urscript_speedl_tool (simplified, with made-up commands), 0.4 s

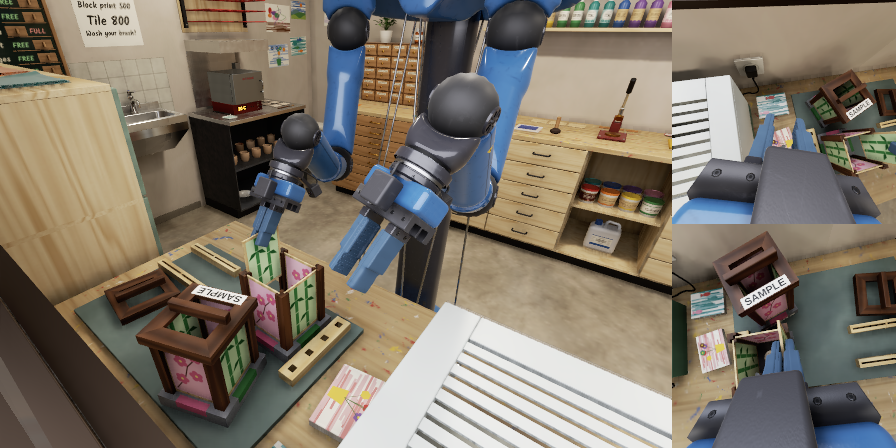R -149 364 591, -36 81 -46, -79 0 61, 6. L 18 251 335, -55 76 -33, -52 -1 85, 28. Base. Camera 590, 0 49 87, 100 0 0

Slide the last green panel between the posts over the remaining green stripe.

right: speedl(in_tool([-0.079, -0.001, 0.114, 0.00, 0.00, 0.00]), a=5)
right: rq_move(254)
left: speedl(in_tool([0.000, 0.000, 0.000, 0.00, 0.00, 0.00]), a=5)
left: rq_move(178)
set_base([0.000, 0.000, 0.000])
